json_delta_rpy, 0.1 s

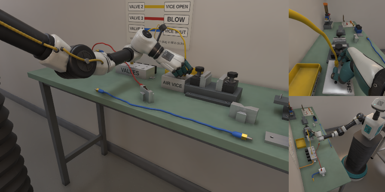R 616 -557 927, 54 -35 -76, -50 -87 4, 12, tips 19 28 107, 17 67 108, 7 43 69, -10 42 60, -22 40 54. Base. Camera -199 -662 1181, 86 30 -41, 33 -94 0

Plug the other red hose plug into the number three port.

{"arm": {"position": {"x": -9.0, "y": 7.1, "z": 13.2}, "rotation": {"roll": -0.2, "pitch": 2.0, "yaw": 1.5}, "grip": 0.12, "middle": {"middle_x": 0.0, "middle_y": -0.7, "middle_z": 1.3}}}
